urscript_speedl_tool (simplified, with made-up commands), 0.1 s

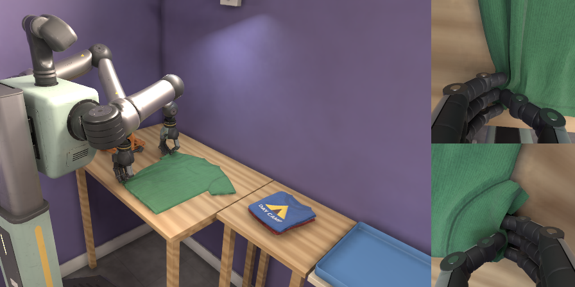R -187 770 1485, -1 100 1, -98 -2 22, 0, tips 0 -6 141, 23 6 144, 0 11 146, -23 5 144. L -341 770 1217, -1 100 2, 71 2 -71, 0, tips 0 4 140, 23 -5 144, 0 -9 145, -23 -5 144. Base. Camera 788, 3 43 90, 100 -6 0

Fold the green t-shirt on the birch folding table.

right: speedl(in_tool([0.000, 0.000, 0.000, 0.00, 0.00, 0.00]), a=5)
right: rq_move(255)
right: set_thumb([0.000, 0.000, 0.000])
right: set_index([0.000, 0.000, 0.000])
right: set_middle([0.000, 0.000, 0.000])
right: set_ring([0.000, 0.010, 0.003])
left: speedl(in_tool([0.000, 0.000, 0.000, 0.00, 0.00, 0.00]), a=5)
left: rq_move(255)
left: set_thumb([0.000, 0.015, 0.012])
left: set_index([0.000, 0.000, 0.000])
left: set_middle([0.000, -0.007, 0.009])
left: set_ring([0.000, 0.000, 0.000])
set_base([0.000, 0.000, 0.00])
